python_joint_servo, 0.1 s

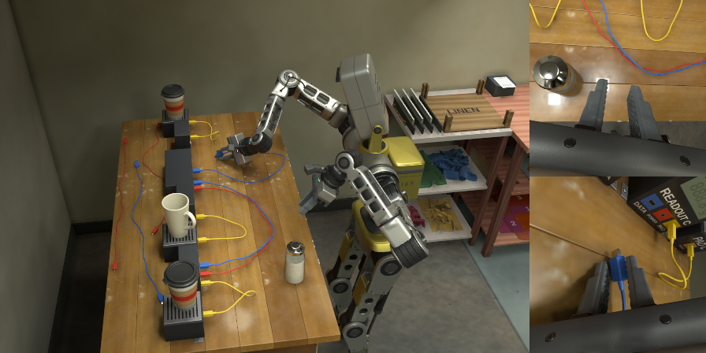R joints 119 34 -125 110 -128 86 41, 552 -246 1125, 69 -49 -53, 26 -52 81, 20. L joints 151 77 -98 123 -72 98 39, 344 297 1301, 57 -9 -82, -17 -99 -1, 24. Torso joints 476. Base. Camera 633 1548 2411, -11 -78 -61, -99 14 0
right.servo_j([2.078, 0.600, -2.175, 1.922, -2.241, 1.504, 0.714])
right.gripper.move(0.020)
left.servo_j([2.635, 1.353, -1.708, 2.150, -1.250, 1.706, 0.684])
left.gripper.move(0.024)
torso.move(0.476)
base.move(0.000, 0.000, 0.000)

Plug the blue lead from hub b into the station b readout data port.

right.servo_j([2.078, 0.599, -2.174, 1.928, -2.237, 1.507, 0.716])
left.servo_j([2.635, 1.352, -1.708, 2.149, -1.250, 1.706, 0.683])
